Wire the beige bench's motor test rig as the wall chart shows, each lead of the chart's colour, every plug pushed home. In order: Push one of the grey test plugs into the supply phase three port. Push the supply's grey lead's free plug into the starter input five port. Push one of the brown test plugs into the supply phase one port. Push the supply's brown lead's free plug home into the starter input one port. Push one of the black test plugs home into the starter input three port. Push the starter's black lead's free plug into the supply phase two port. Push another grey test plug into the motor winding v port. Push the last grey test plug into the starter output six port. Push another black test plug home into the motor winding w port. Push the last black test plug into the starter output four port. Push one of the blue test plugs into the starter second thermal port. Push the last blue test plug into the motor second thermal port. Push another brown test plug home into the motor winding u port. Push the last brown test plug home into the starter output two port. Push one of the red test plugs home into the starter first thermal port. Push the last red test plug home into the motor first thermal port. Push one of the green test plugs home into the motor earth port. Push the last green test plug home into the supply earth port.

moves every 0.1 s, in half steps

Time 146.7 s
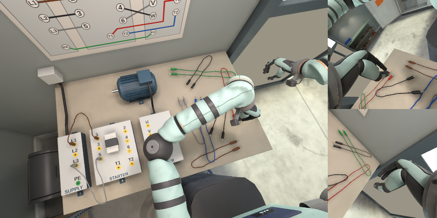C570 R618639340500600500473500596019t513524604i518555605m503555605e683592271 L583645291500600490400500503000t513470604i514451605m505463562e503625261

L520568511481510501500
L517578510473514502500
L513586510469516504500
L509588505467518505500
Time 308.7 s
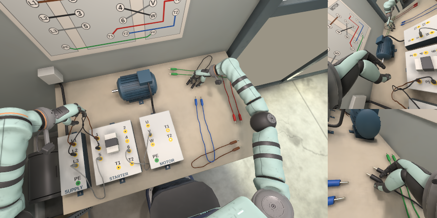C570 R553693355479593469417500555010t513524604i513556605m506537562e609650289 L433639288500600500441500419010t513477604i513445606m506463562e407630207

hold
Rt500501500i500499500
Rt501508498i501492498m500500499
Rt502517495i503484495m500500497
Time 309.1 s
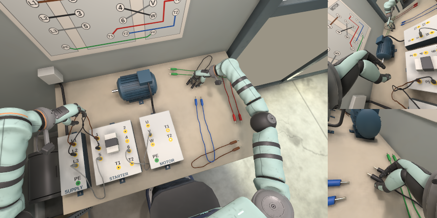C570 R552693355479593469417500555005t513527603i513552604m506537562e609650289 L433639287500600500441500419010t513477604i513445606m506463562e407630207

Rt503526490i504476490
Rt502520492i503481492m500500497
Rt502521491i503480491m500500497
Rt501514494i501486494
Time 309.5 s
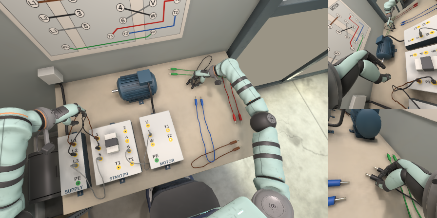C570 R552693355479593469417500555000t513530603i515549604m506537558e609650289 L433639287500600500441500419010t513477604i513445606m506463562e407630207

R501498497t501506498i499493497m500500497
hold
Rt501508498i501491497m500500498
Rt501507498i501492497m500500498
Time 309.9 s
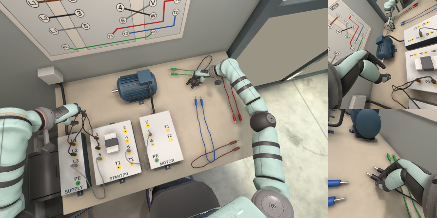C570 R552693355479593469417500555001t514530603i514550604m506537555e609650289 L433639287500600500441500419010t513477604i513445606m506463562e407630207

Rt501510496i502490496m500500498
Rt501513495i502487495m500500498
Rt501514494i502485494m500501498
Rt502515495i502484494
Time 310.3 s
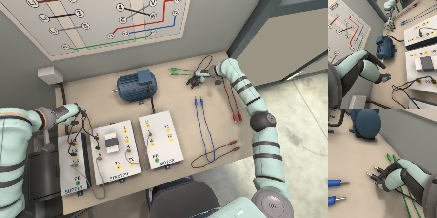C570 R552693355479593469417500555001t514530603i514550604m506538553e609650289 L433639287500600500441500419010t513477604i513445606m506463562e407630207

hold
R501496497t501508498i501491497
R500486496t501511496i501488495
R500474496t500509497i500490496
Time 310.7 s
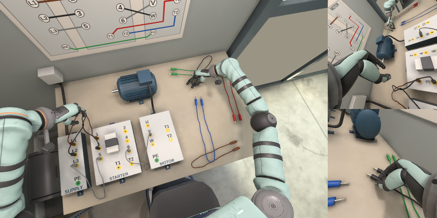C570 R552692355479593469417500555002t514530603i514550604m506538552e609650289 L433639288500600500441500419010t513477604i513445606m506463562e407630207

R500462496t501509497i501491497
R500454494502498499500
R498442490507498495500
R494432485513496490500
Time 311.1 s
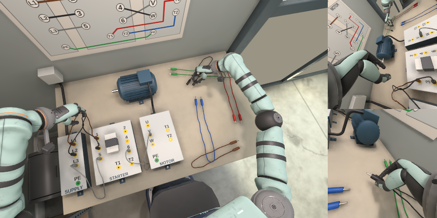C570 R552681354482595472416500554002t514530603i514550604m506538552e611645289 L433639288500600500441500419010t513477604i513445606m506463562e407630207

R488418475521494487500t501512496i502488496
R480410467524494486500t501514495i502485494
R473410455528492484500t502517494i503483493e522442491
R466418443530492483500t502520492i503480491
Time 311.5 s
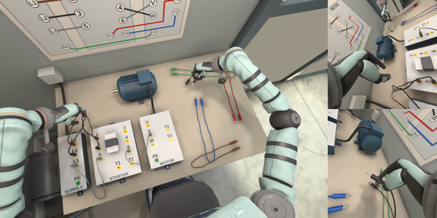C570 R547663346495600492413500550001t514530603i515550605m506538552e618634287 L433639287500600500441500419010t513477604i513445606m506463562e407630207

R458436429532492483500t503522490i504478489
R450452419534492482500t503524488i502475487
R445466414534490482500i502476487
R444478411534490482500t505524488
